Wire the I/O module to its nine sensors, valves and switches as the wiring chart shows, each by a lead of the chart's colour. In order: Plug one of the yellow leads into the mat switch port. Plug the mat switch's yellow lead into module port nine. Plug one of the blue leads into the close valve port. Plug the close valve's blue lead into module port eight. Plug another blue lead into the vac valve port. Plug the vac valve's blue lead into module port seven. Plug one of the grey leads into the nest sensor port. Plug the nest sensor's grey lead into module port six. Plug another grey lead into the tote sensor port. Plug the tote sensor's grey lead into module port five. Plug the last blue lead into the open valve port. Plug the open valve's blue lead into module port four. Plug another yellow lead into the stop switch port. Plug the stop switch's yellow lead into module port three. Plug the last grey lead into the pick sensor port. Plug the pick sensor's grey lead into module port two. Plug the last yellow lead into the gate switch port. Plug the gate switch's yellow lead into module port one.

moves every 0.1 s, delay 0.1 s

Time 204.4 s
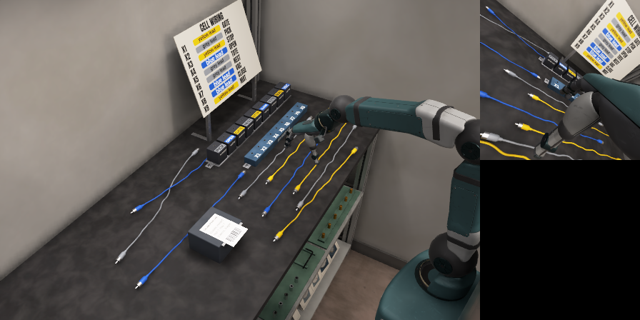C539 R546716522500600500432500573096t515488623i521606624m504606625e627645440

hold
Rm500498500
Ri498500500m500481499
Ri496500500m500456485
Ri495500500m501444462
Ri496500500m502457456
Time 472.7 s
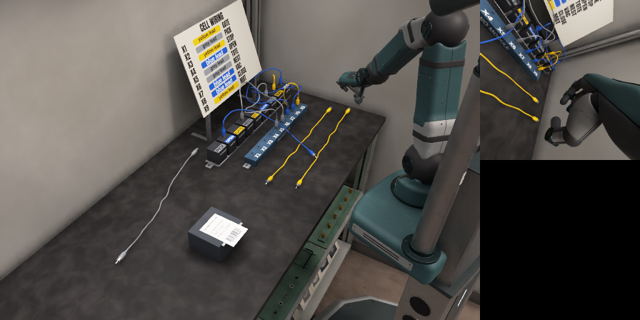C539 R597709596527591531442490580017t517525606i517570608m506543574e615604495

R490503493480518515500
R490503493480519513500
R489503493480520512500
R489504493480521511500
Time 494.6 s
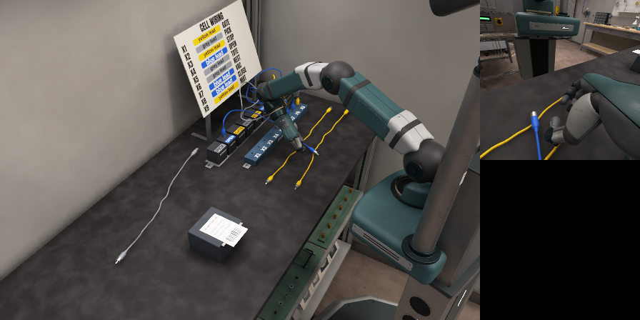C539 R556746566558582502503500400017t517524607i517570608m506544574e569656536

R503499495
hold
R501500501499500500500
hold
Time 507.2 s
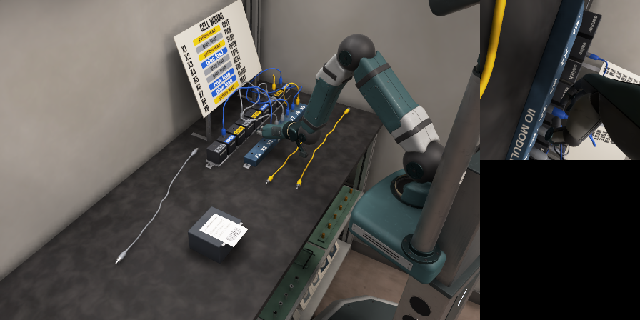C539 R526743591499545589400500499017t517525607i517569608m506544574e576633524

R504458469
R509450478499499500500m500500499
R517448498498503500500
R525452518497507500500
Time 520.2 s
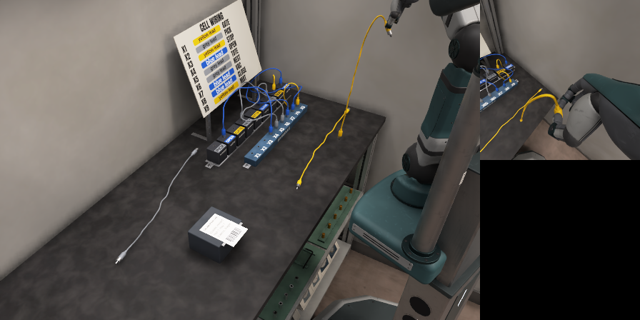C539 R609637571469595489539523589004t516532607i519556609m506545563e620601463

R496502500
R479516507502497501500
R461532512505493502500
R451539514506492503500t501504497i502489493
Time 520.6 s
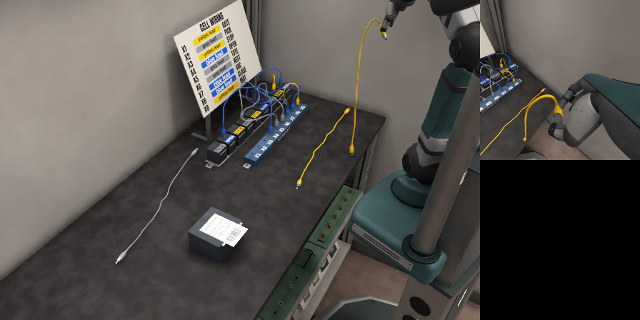C539 R601644574468594489534522592004t516532607i519556609m506545563e620601464

R449540515506493504500t501505496i502487491
R449540515506494505500t501507495i502486490
R449540516506495506500t501509494i501485489
R449539517506496506500t501511493i502483488
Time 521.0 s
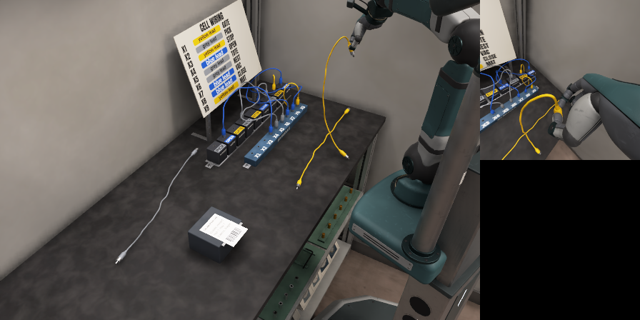C539 R583659579464593493525517595003t517532607i519556609m506545563e621601468

R449539519507496507500t500513491i504481486
R450539521507497508500t500513491
R451539522506498508500
R452539524506499509500
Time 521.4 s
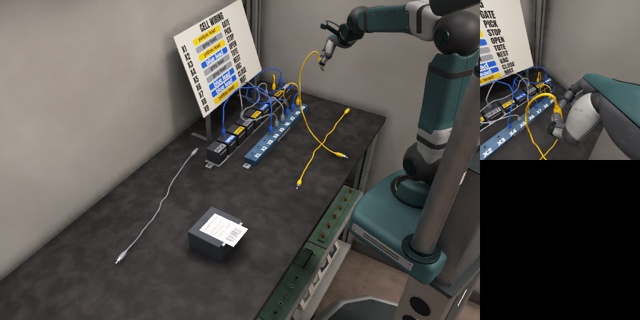C539 R560677589455589499518510598004t518532608i519556609m506545563e615602484

R452539525506499509500
R453539524506499509500
R453539524505500510500
R453539525505500510500
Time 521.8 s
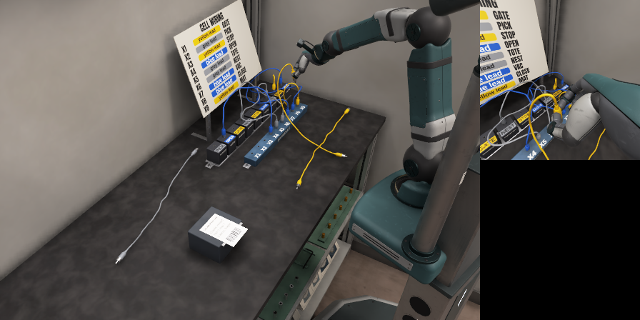C539 R539694600445583504516505599004t518532608i519556609m506545563e604607502

R454539525505500510500
R455539524505500510500
R458538523504501510500
R463536521503500508500
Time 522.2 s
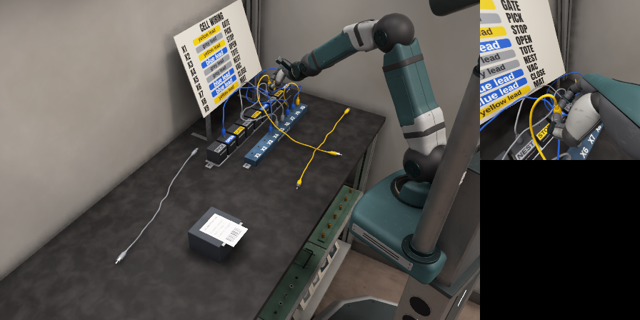C539 R520710611434575509516502599004t518532608i519556609m506545563e591619518

R469534518503500507500
R477532513502500505500
R484530510501500503500t501517489i504480487
R489528508501500502500
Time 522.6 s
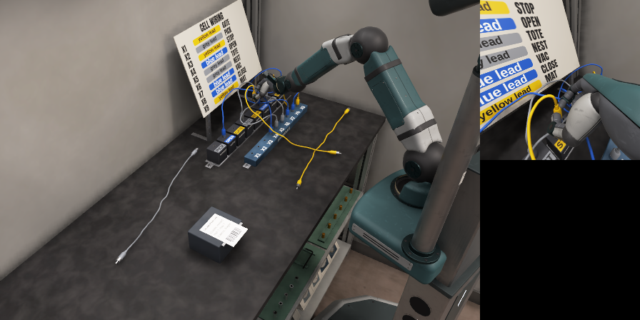C539 R509724617430570510515501599004t518532608i519556609m506545563e582632527

R492525506
R496516503t501514491i504482489m500500499
Rt500510494i503486492
R500500500t500509494i503487493
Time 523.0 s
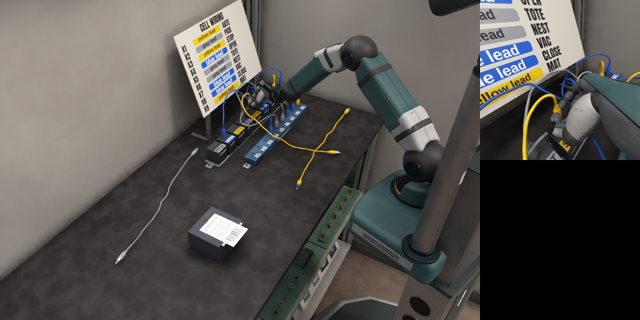C539 R507731618429569511515500599004t518532608i518555610m506545562e579637531

hold
R500500500501499499500
R500499500502498498500
R500498501503497496500
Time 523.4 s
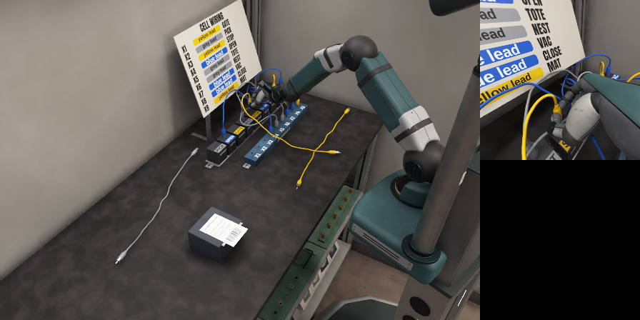C539 R507731618430570511514499599004t518532608i518555610m506545562e579637531

R499498502503496495500
R499499502503496495500
hold
R500499500501499499500
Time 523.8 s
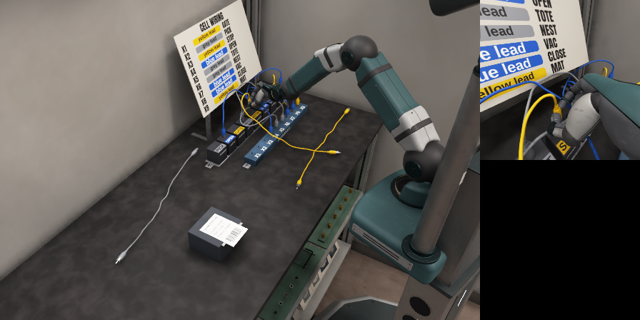C539 R507731619434574510509494599004t518532608i518555610m506545562e579637531

hold
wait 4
R499500500
hold
hold
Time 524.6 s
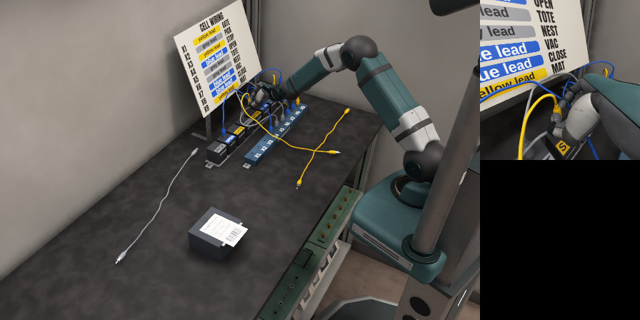C539 R507730619434574510508494599004t518532608i518555610m506545562e579637531

hold
R500505500
R501510500
R501511501
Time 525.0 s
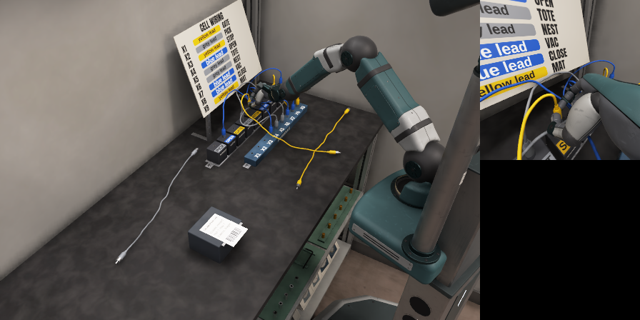C539 R507732619434574510508493599004t518532608i518555610m506545562e579638531

R501508500
R502505500
R503503500t500510494i503486492m500500501
hold
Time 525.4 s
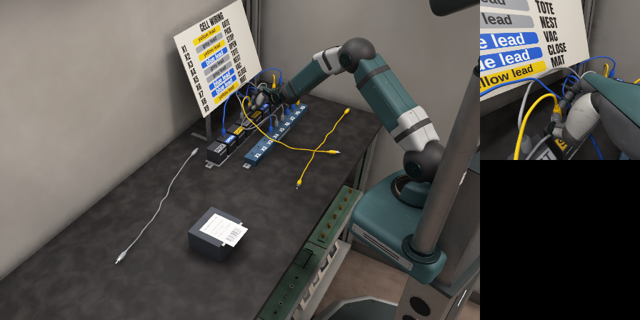C539 R507734619434574511509493599004t519532608i518555610m506545562e579639532

Rt500512492i503485490
R501502500t500514491i504483489
Rt500516490i504482487
Rt500517489i504480486
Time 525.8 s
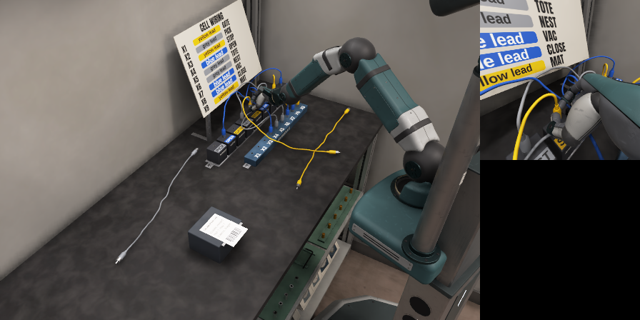C539 R507735619434574511509493599003t519532608i518555610m506545563e579639532

Rt501519488i505479485
hold
R501501499
R502502499
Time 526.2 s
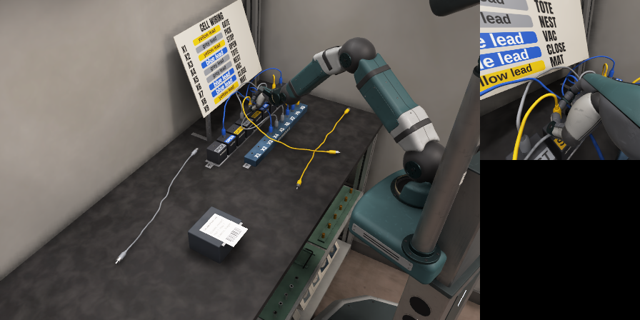C539 R507735619434574511509493599003t519532608i518555610m506545563e579639532

R501506499
R501510499
R501514499499500500500
R501516500
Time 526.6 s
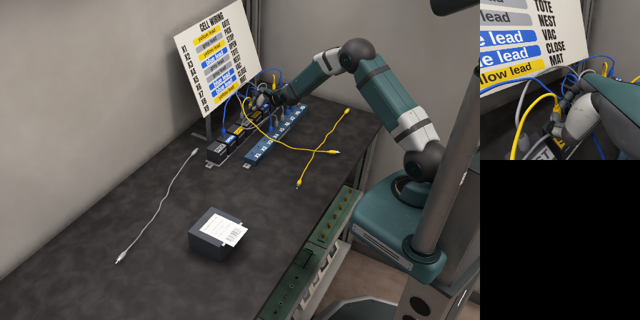C539 R508736619433574511509493599003t521532608i518555610m506545563e578640533

R500514500
R500509500
R500503499
R500498499
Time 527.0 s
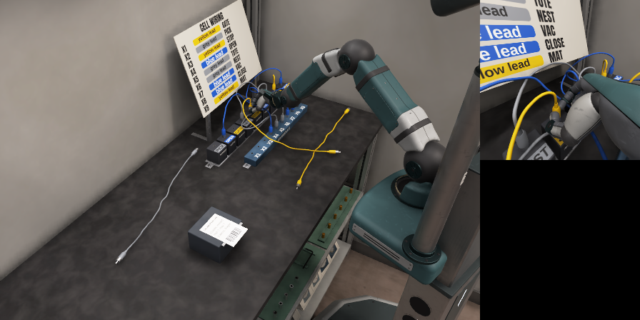C539 R508737619434574511509493599003t522532608i518555610m506545563e578641533

hold
R500498500
hold
hold
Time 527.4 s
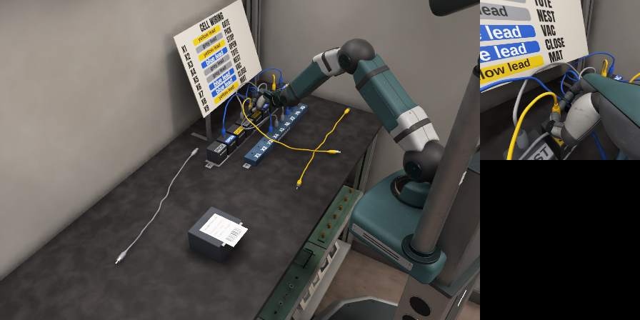C539 R508737619434574511509494599003t521532608i518555610m506545563e578640533

Rt499518489i504481486m500499501
Rt498511494i502492493m500499505
Rt497501498i500505497m500499508
Rt497497500i499510498m500499509
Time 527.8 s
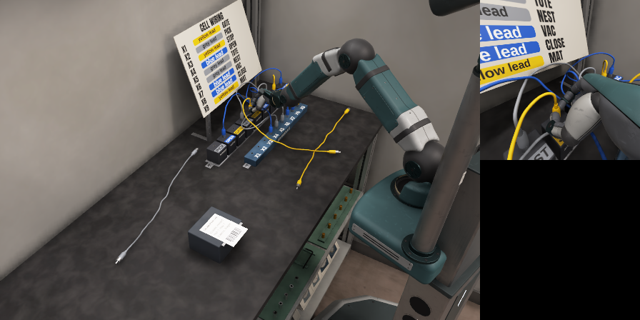C539 R508737618434574511509494599003t520532608i519555610m506544565e578640533

R500499500t497496500i499510498
Ri499508499
Rt499499499i499505500m500500502
Ri499503500
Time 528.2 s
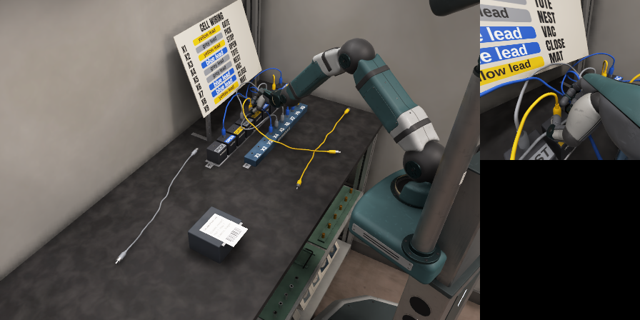C539 R508737618434574511509494599011t517528608i518565607m506543573e578640532

R502497500500500500500t500501499
R505491500
R508484499500501500500
R511479498i500500501
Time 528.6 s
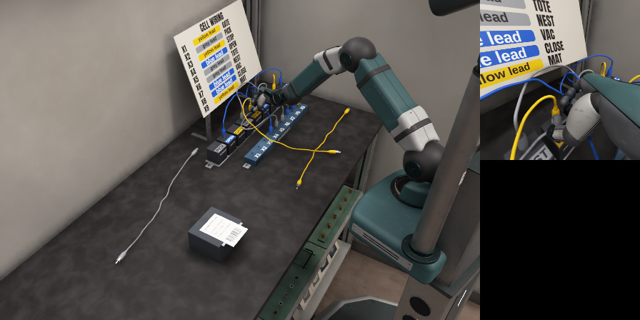C539 R509733618434574511510494599011t517529607i517567607m506543574e580637531

R515476498500502500500
R520474497500502500500i500498501
R518478496500502500500i500498500
R509489497
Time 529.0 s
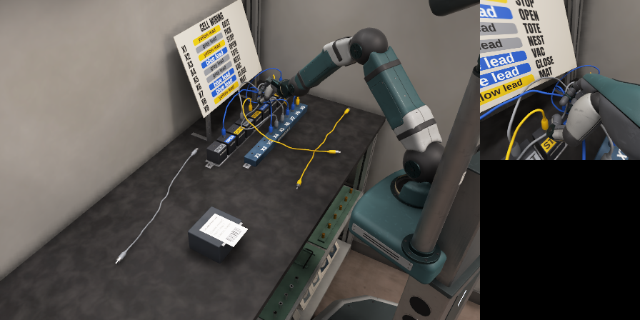C539 R517723617434574513513493599010t517529607i517566608m506543574e585629527

hold
hold
hold
hold
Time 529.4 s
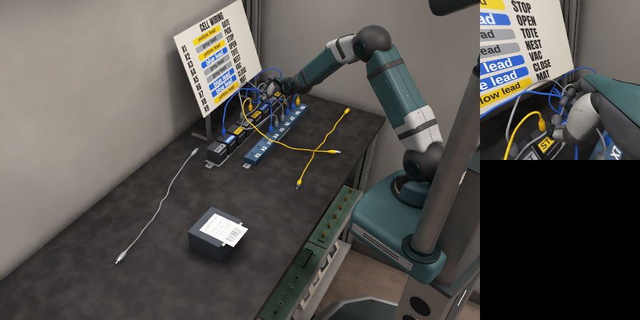C539 R517722617434574513513493599010t517529607i517565608m506543574e586628526

R509490499500501500500t500495500i500504500
R518479497500501498500
R523473493499497491500t500496500
R523474490499492483500
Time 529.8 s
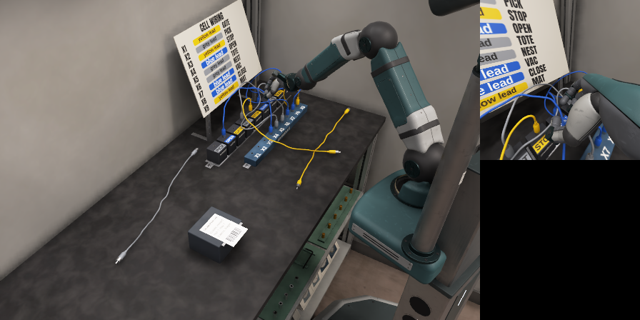C539 R524715615438578513512493599016t517525607i517569608m506543574e590622522

R518480489498487478500
R514486489497483475500
R511491489497480474500
R511494489496479475500
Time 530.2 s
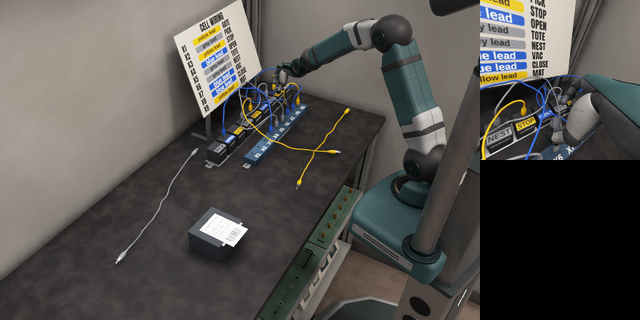C539 R532709610467595500486496599016t517525607i517569608m506543574e594617517

R510498489496478477500
R510501489495477478500
R510503488494476479500
R510504488494475480500
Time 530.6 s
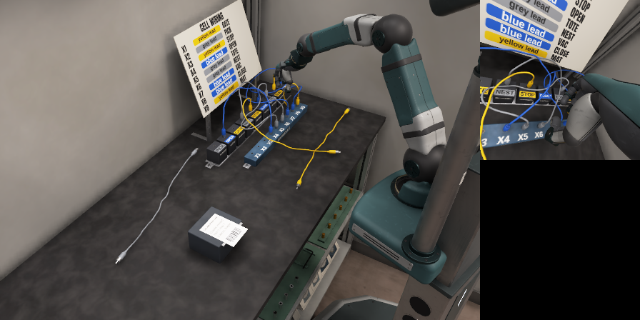C539 R538710605502599488455512588016t517525607i517569608m506543574e593618518

R510504488493474482500
R511505488493474483500
R511505488492474484500
R511504488491473485500
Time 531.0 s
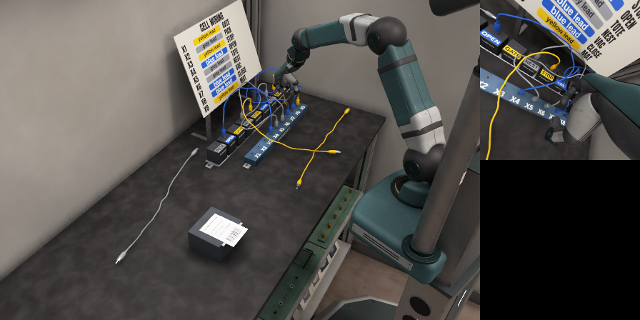C539 R544711599533593485431534563016t517525607i517569608m506543574e591621521

R511505487490472487500
R511505487490472488500
R512506487489472489500
R512505487488472490500
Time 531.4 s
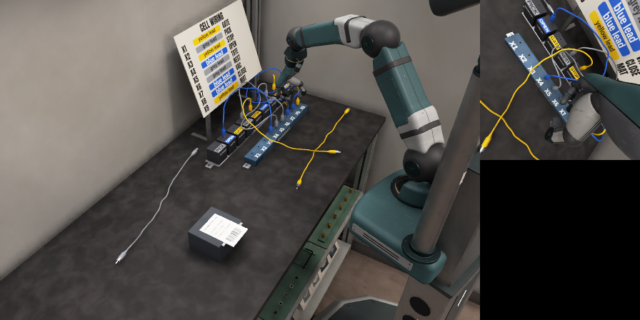C539 R549713595552585490420553530016t517525607i517569608m506543574e589623523

R513505486487472492500
R513505486487472493500
R513505486486472494500
R513504487485472495500
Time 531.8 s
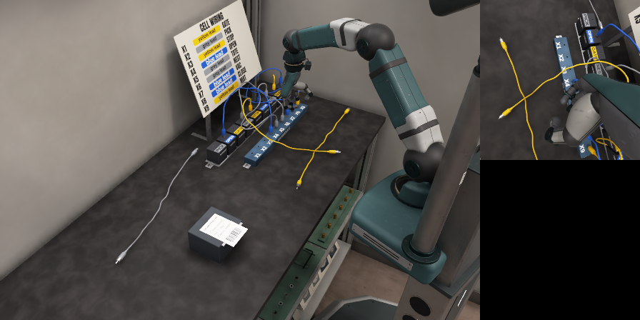C539 R556715588565576501426564479016t517525607i517569608m506543574e587627526

R514504487484473497500
R514505486483473498500
R515505486482474499500
R515508487482474501500
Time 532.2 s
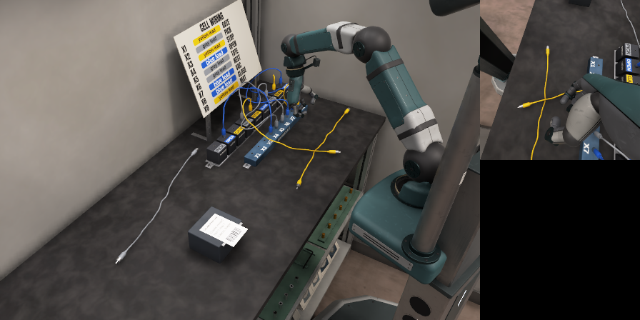C539 R562717583565576510445555437016t517525607i517569608m506543574e585630528

R515514487481475502500
R515521487480476503500
R514528488481479504500
R512533490482482505500
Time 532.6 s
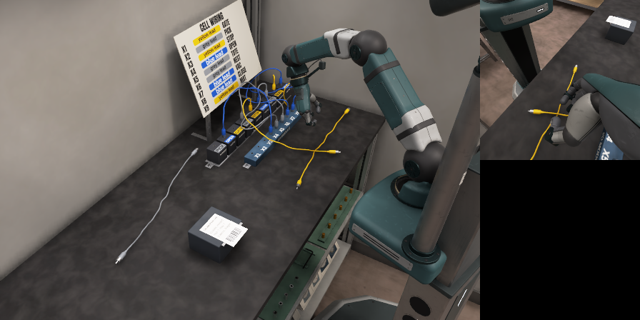C539 R568726578557581509470531410016t517525607i517569608m506543574e584635532

R511535491484485505500
R510535492485487505500
R510534493486488506500
R509532493487489506500
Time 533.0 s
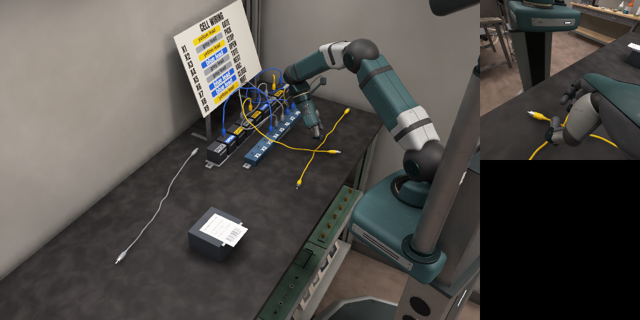C539 R573741574550587501489507401016t517525607i517569608m506543574e583645538

R505520495492493504500
hold
R500500500500500500500
hold
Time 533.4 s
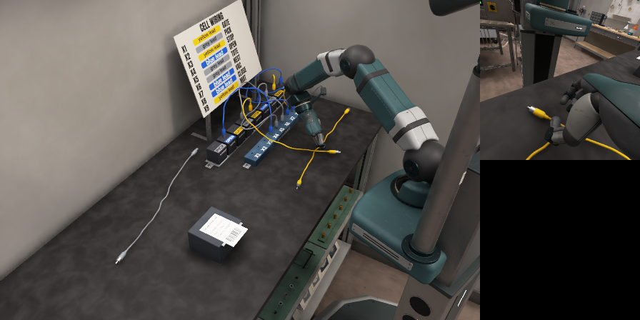C539 R574746573547588498495500400016t517525607i517569608m506543574e582648540

R502501500
R511507498500503500500
R520513497500505500500
R522517497500505500500
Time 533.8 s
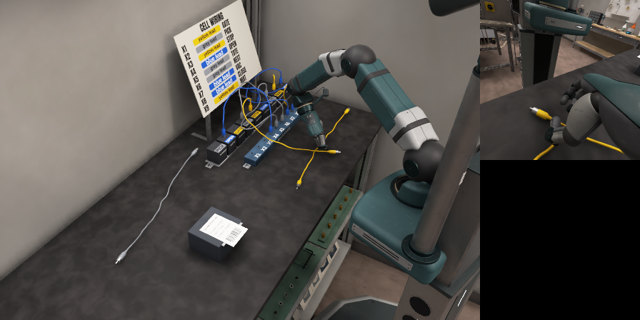C539 R578749572547588496492500400016t517525607i517569608m506543574e584648542

R517518497500504500500
R510518498
R505517499500501500500
R503510500
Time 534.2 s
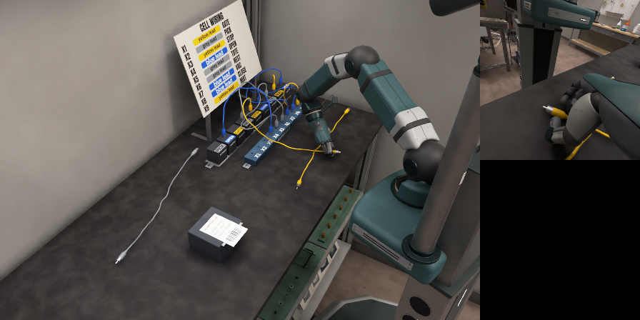C539 R583756571547588494488500401016t517525607i517569608m506543574e586650544

R501503500
hold
Ri499500500
Rt500505500i500495500
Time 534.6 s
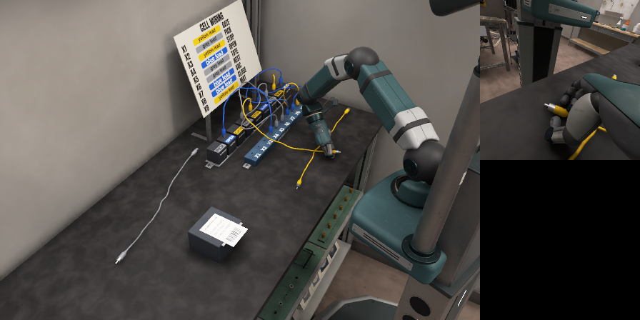C539 R584757571547588494488500401016t517525606i517569608m506543574e587652544

hold
hold
Ri501495500
Ri501495500
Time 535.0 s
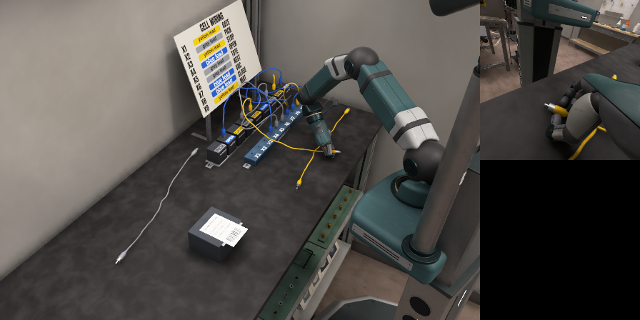C539 R584757571547588494488500401009t518530606i518564608m506543574e587652544

Rt500502500
Rt499503500i500495500
Rt499504500i500495500
hold
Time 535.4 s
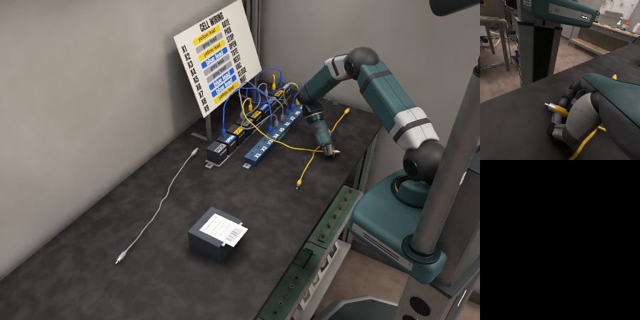C539 R584757571547588494488500401004t518532606i518558608m506543574e587652544

Rt500502499i500498499
Rt501508496i502492495m500500498
Rt502514492i503487491m500500497
R500500500t502516492i503486491m500500497
